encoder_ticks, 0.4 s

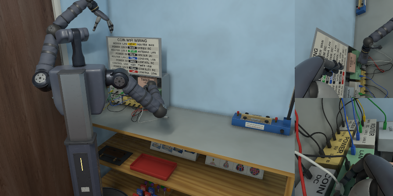R joints 3 45 3 107 53 -52 -66, 564 -392 899, 61 -36 -71, 51 86 0, 7, tips 18 31 124, 16 62 126, 7 45 63, -10 43 56, -22 42 50. L joints 143 -3 -85 42 -47 96 156, 423 -93 1450, 15 16 -97, -13 98 15, 96, tips 15 12 123, 21 -106 124, 4 -106 125, -13 -107 122, -28 -104 102. Torso joints 701. Base. Camera -1350 -373 1599, 94 -1 -35, -2 -100 -3
2085,2557,2079,3268,2648,1456,1302,7,18,31,124,16,62,126,7,45,63,-10,43,56,-22,42,50,3672,2009,1079,2527,1518,3144,3825,96,15,12,123,21,-106,124,4,-106,125,-13,-107,122,-28,-104,102,701,0,0,2048

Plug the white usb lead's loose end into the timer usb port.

2086,2556,2079,3267,2648,1457,1302,15,16,25,124,15,67,125,7,44,69,-10,41,62,-21,40,55,3672,2009,1079,2526,1518,3144,3824,96,15,12,123,21,-106,124,4,-106,125,-13,-107,122,-28,-104,102,701,0,0,2048
